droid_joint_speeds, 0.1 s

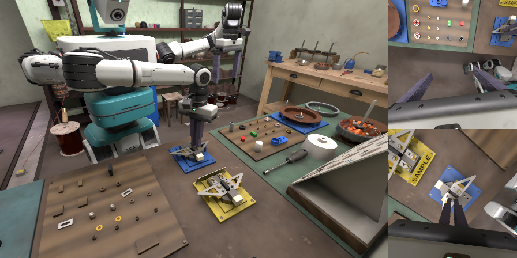R joints 98 -8 -100 71 -79 83 -28, 435 107 42, 0 -1 -100, -96 -27 0, 10. L joints 146 82 -113 116 -69 115 -143, 315 401 219, 0 0 -100, 0 -100 0, 128. Torso joints 334. Base. Camera 832 -282 444, -62 59 -52, 68 74 2

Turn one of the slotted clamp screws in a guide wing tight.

[0.01, -0.01, -0.01, -0.01, -0.01, 0.01, 0.04, 0.81, 0.00, 0.00, 0.00, 0.00, 0.00, 0.00, 0.00, 0.00, 0.000, 0.000, 0.000, 0.00]
